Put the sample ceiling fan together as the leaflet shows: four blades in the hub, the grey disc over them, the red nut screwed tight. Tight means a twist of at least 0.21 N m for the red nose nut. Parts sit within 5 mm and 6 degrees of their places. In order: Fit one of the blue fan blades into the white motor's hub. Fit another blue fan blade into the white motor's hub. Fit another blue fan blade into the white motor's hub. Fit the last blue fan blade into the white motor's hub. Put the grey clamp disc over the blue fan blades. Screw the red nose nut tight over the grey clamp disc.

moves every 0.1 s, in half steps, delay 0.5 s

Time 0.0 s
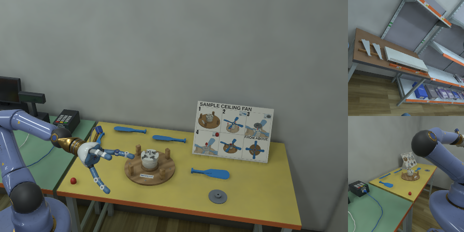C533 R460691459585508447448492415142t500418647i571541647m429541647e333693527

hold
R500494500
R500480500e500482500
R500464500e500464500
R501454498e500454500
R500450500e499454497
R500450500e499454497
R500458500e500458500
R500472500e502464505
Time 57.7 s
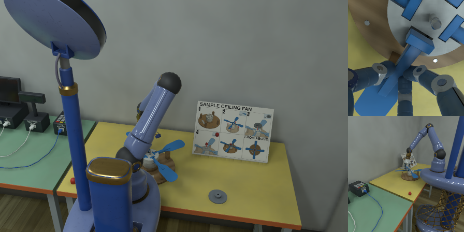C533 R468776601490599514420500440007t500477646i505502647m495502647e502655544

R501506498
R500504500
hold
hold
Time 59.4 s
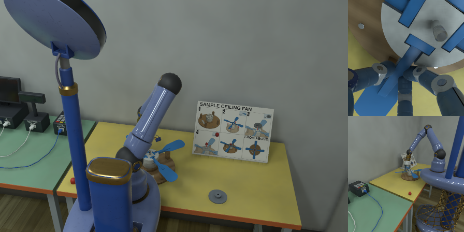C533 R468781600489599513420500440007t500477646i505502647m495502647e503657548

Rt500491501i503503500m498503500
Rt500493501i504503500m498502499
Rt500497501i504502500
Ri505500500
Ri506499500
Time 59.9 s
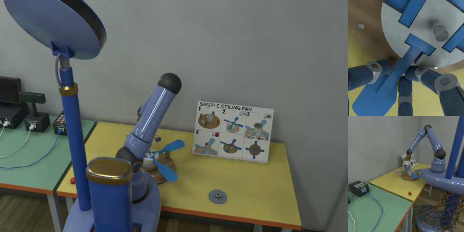C533 R468782600489599513420499440015t500470645i507504647m491504647e503657548

Ri507498501
Ri508497502
Ri507496502
R503498499t500508501i516508501m488507501
R503486499t500503500i522513500m482510500
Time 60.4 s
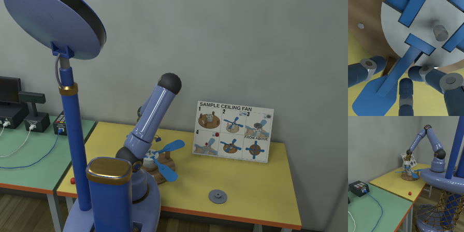C533 R467782600489599513420499440024t500464646i509507645m490506646e502657548

R503472499t500502500i524514499m484509500
R501462498t500499500i519510499
R503454499500502500500i510504499
R510452502505510498500i498498501
R523454503512518496500i493496501
R542460504524524490500
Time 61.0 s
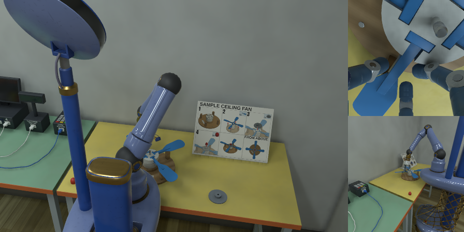C533 R467779601489599513420500440040t500468646i523514646m478513647e503656546

R561466504531534487500i495498501
R582472499525544491500
R602476494517552496500
R610484489509558504500
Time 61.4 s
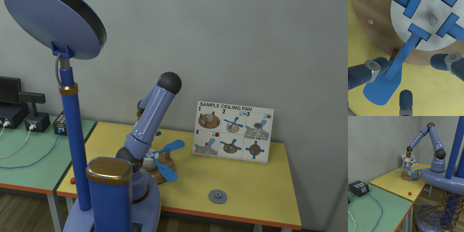C533 R470768601492598519416504446052t500468646i533519646m472516646e500650537

R607492481505560509500
R602498473505560509500
R597500469505560509500
R592502465506560511500
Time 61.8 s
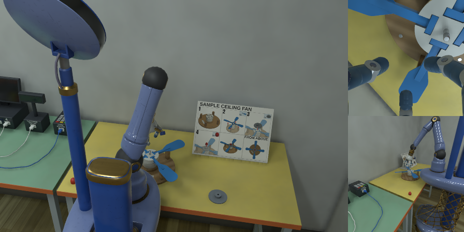C533 R488762601507593536404517476049t500468646i528517647m472516646e486641527

R590506459506560511500
R584508454507560509500
R581508451507562509500
R576508447507560509500
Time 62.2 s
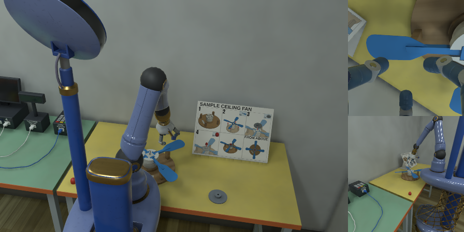C533 R508762597515593535402511516049t500468646i528517647m472516646e488641524

R576512443510560508500
R573514437510560508500
R569516433510560508500
R566518430510560506500
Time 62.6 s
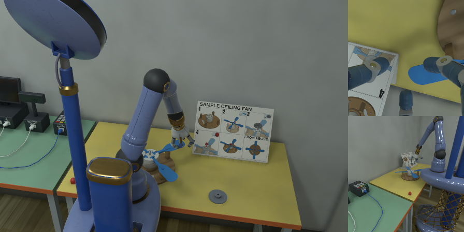C533 R529764586523593530422499563049t500468646i528517647m472516646e491642523

R564522425510560506500
R561526421506558511500
R558532418502558516500
R552536422494552526500
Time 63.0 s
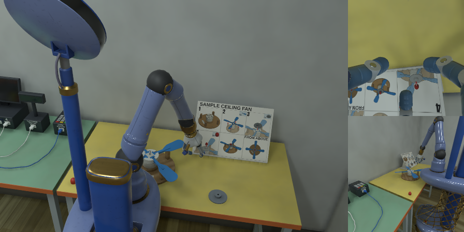C533 R545767573529592525458489590049t500468646i528517647m472516646e495643522

R542538429487544536500
R532546438486538540500e581550466
R523554449487534536500
R516554466492528525500
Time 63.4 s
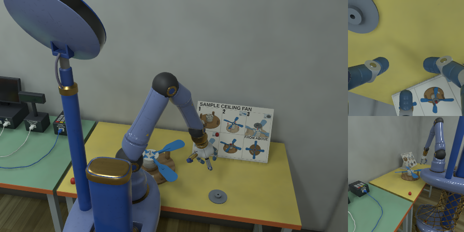C533 R559773556530594516503482598049t500468646i528517647m472516646e503646520

R508546482495520511500
R501528492498510504500
hold
hold
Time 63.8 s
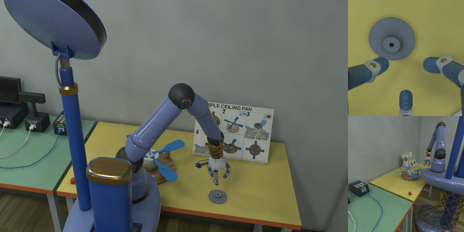C533 R565783541505600502536496593049t500468646i528517647m472516646e520656513

hold
hold
hold
R498514504
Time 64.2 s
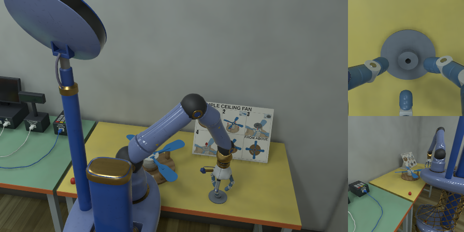C533 R566790539500600500544500590049t500468646i528517647m472516646e525661514

R498530506500502500500
R500536504
R499532502
R498526499
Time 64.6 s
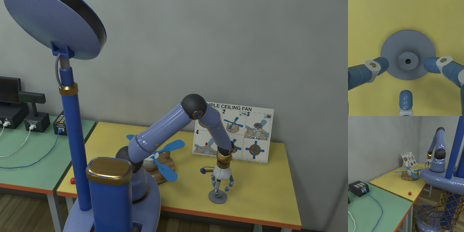C533 R566790539500600500544500590049t500468646i528517647m472516646e525661514

R500518500
R500512500
hold
hold
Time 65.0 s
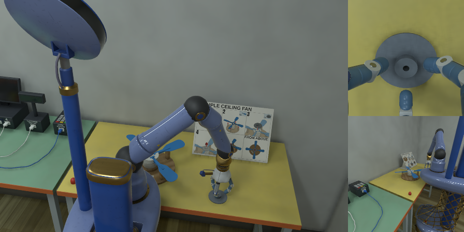C533 R566797540500600500545500589049t500468646i528517647m472516646e529666516

hold
Rt500503500i497498500m502499500
Rt500505500i495497500m504498500
Ri495497500
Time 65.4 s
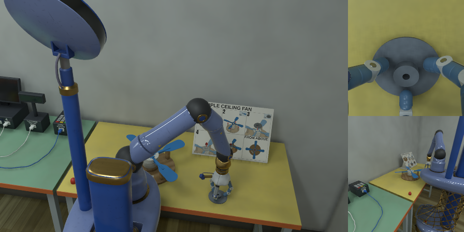C533 R566800540500600500545500589049t500468646i528517647m472516646e530667517

Rt500505500i495497500m504498500
Rt500505500i495497500m504498500
Rt500505500i495497500m504498500
Rt500505500i495497500m504498500
Rt500505500i495497499m504497500
Rt500499500i500499499m504497500
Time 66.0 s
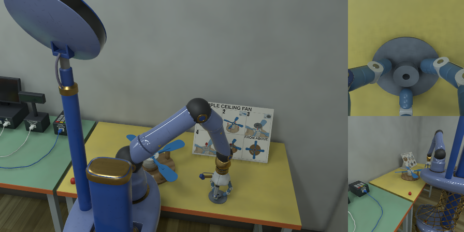C533 R566799540500600500545500589038t500473646i523514647m476514646e530667517

Rt500501500i498498499m501499500
R500498500t500507497i491494496m507496497
R500494500t500512495i485492493m511494494
R500490500t500512495i486492493m512493494
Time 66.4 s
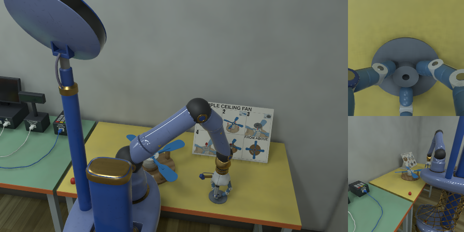C533 R566799540500600500545500589029t500478647i519511647m479512647e530667517

R500482500
R498474499
R498468499t500510496
R500468500
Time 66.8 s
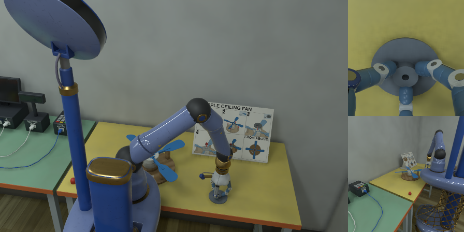C533 R566799540500600500545500589026t500479647i517511647m481511646e530667517

R502474501
R500480500
R500488500
hold
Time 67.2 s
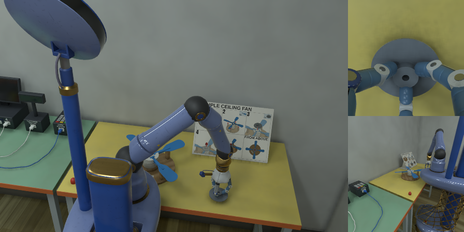C533 R566793540500600500545500589026t500479646i517511647m481511646e527663516

hold
hold
R494484515502500496500
R485468531505500489500
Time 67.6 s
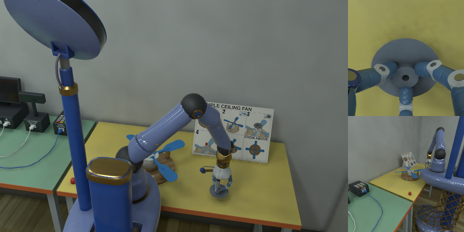C533 R566789540500600500545500589026t500479646i517511647m481511646e525661515

R471458549511500474500
R461454564520500461500
R446452577525496461500
R435454584524492467500
R429458583516484483500
